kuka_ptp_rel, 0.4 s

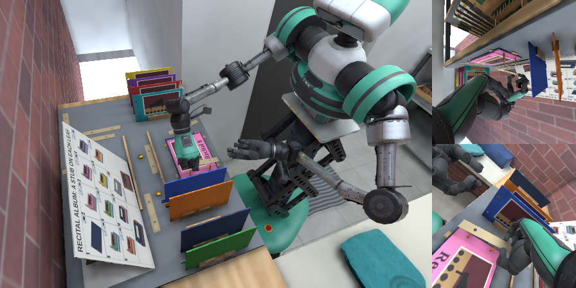R joints 53 7 -40 62 66 -81 -58, 537 24 89, -1 0 -100, 0 100 0, 9, tips 17 30 107, 18 63 108, 6 45 63, -10 43 56, -22 41 51. L joints 32 55 -87 130 -61 -55 -45, 399 70 166, 89 -6 45, -32 63 71, 10, tips 15 -34 124, 24 -59 126, 6 -60 125, -10 -40 66, -21 -39 59. Torso joints 322. Base. Camera 762 568 868, -34 -58 -74, -91 39 11

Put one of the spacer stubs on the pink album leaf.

R: PTP_REL {A1 -0.45, A2 -0.20, A3 -0.19, A4 -0.63, A5 -0.16, A6 0.69, A7 -0.57}
R: GRIP(0.0)
L: PTP_REL {A1 -2.03, A2 -16.00, A3 -0.96, A4 -1.68, A5 5.30, A6 -26.77, A7 -37.55}
L: GRIP(10.1)
SET_torso({t1 1.3})
